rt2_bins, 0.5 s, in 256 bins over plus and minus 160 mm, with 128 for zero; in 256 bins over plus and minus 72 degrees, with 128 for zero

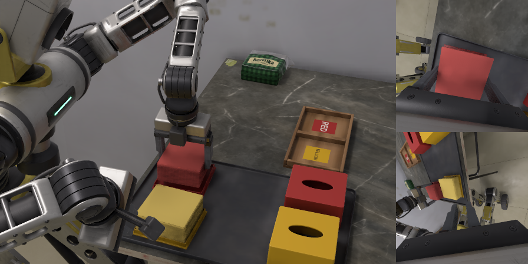R 333 -234 171, 2 62 -79, -3 -79 -62, 20. L 336 106 61, 0 15 -99, 100 -3 0, 96. Base. Camera 594 -834 756, -20 82 -54, 97 24 1

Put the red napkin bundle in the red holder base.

0 128 128 128 128 128 128 209 128 128 115 128 128 128 0 128 128 128
